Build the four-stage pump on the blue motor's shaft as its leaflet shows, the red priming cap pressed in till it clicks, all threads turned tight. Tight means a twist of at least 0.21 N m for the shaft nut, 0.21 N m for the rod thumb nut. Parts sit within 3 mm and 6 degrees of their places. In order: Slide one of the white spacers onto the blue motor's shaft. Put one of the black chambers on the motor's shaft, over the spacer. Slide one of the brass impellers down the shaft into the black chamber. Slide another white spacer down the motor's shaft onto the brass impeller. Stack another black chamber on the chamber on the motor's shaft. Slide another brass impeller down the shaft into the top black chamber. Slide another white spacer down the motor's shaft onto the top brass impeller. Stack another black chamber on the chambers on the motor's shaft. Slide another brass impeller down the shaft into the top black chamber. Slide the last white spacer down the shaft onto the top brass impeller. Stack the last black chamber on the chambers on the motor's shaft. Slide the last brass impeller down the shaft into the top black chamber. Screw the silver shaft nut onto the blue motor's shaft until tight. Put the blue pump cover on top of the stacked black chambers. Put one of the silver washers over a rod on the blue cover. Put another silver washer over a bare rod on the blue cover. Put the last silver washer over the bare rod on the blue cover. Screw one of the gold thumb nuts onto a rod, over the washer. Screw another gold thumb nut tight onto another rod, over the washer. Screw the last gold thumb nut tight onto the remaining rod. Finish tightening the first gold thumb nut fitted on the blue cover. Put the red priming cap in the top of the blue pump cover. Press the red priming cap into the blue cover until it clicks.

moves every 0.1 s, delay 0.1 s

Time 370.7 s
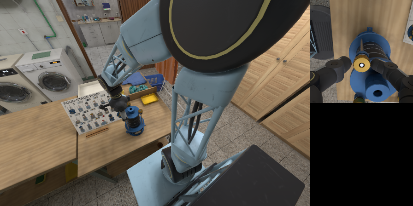C547 R449639352500600500455500589033t500470676i530601674m500526678r470598676e521503290

R500499501500462500500t500499500i500518488r500516490
R500500500499456500500i500516489r500516490
R500500500499455500500i500512491r500513490
R500500500500455500500i500507494r500510492
R500499500500456500500i500505496r500507494
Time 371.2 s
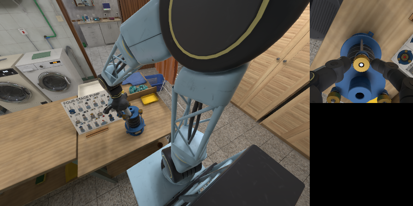C547 R449639352500600500412500548034t500470676i530619662m500527678r470617663e521503291

R500498500500457500500
R499498500499458500500r500502498
R499499500499457500500
R500499500500457500500
R500498500500457500500
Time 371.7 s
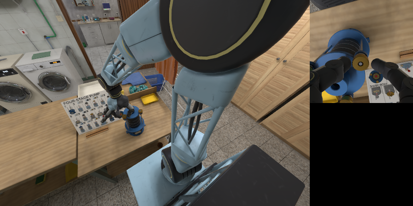C547 R449638352500600500403500474034t500470676i530624657m500528678r470624657e521503290

R500498499500457500500
R500499500500457500500
R500500500500456500500m500499500
R500500500499455500500t500504500m500496500
R500501500499455500500m500495500
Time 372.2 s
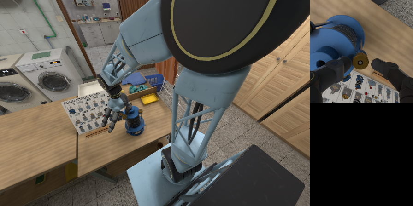C547 R449637352500600500448501415034t500470675i530624657m500527678r470624657e522503290

R500501500499456500500t500504500m500495500
R500501500500456501500t500504500m500495500
R500501500500459501500t500502500m500497499
R500502500500486500500t500505499i500497502m500492497r500495504
R500502500500518500500t500508497i500493506m500486494r500493506
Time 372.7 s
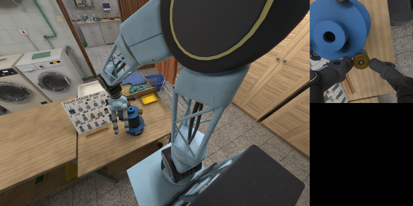C547 R449638352500600500527500404026t500474676i530624657m500523678r470624657e521503290

R500502500500539500500i500492506m500486495r500492506
R500501500500544500500t500509497i500492506m500485495r500492506
R500501500500544499500i500492506r500492506
R500501500500544499500i500492505m500486496r500492505
R501501500500544500500i500492505r500492505
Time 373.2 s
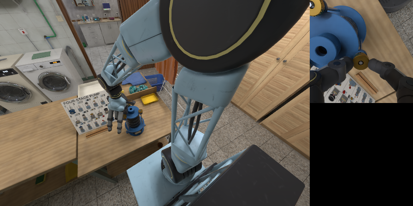C547 R449638352500600500469500405024t500474675i530614665m500521677r470614665e521503290

R501501500500545500500i500492505m500487496r500492505
R501501499500545500500i500492505r500492505
R501502499500545500500i500492505r500492505
R501501499500545500500i500493504r500491504
R501501499500545500500
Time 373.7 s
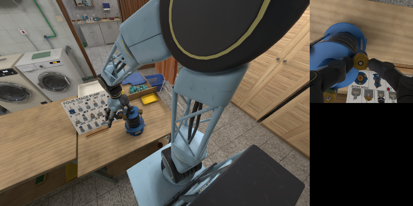C547 R449638352500600500411500454024t500474675i530602673m500521678r470602673e521503290

R501501500500545500500
R501501499500545500500
R501501499500545500500i500498500r500499501
R501501499500545500500
R501501498500545500500t500508498m500489497
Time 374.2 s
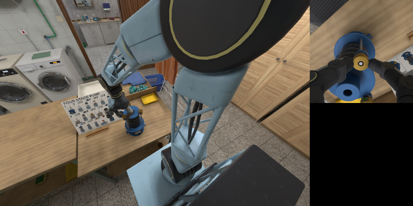C547 R449638352500600500405500530024t500474675i530597676m500521678r470595675e521503290

R500501498500544500500t500503499i500501500m500496499
R500501498500543500500t500499500i500502500m500499500r500500499
R500501499500528500500m500500499r500501499
R500501500500496500500t500498500r500501499
R500501500499468500500t500498500m500500499
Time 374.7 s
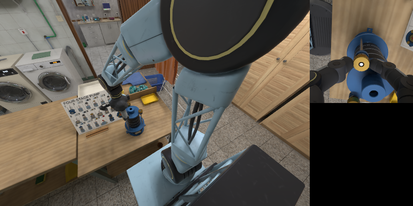C547 R449638352500600500447500585027t500474675i530598675m500524678r470594676e522503290

R500500500499456500500t500496500i500501499m500502500r500502499
R500500500500454500500t500497500m500503500
R500499500500455500500t500499500
R500499500500456500500i500509495m500502500r500510495
R499499501500457500500t500500501i500516491r500518490
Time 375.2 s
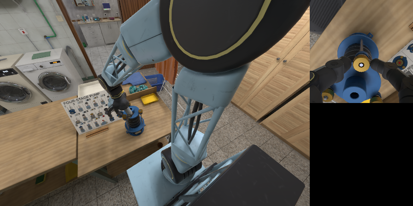C547 R449638352500600500404500526033t500470675i530599674m500527678r470597675e521503290

R500499500500457500500i500518488r500517490
R500498500500457500500t500499500i500514490m500501500r500517489
R500498500499457500500i500506495r500512491
R499498500499457500500r500509493
R499499500500457500500i500505496
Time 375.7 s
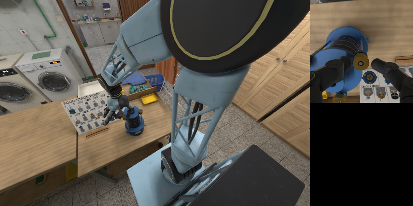C547 R449638352500600500408500460034t500470676i530616665m500528678r470620661e521503290

R500499499500456500500i500505496
R500499499500456500500i500508493r500502499
R500500500500456500500t500504500m500496500
R500501501500455500500
R500501500500455500500m500496500
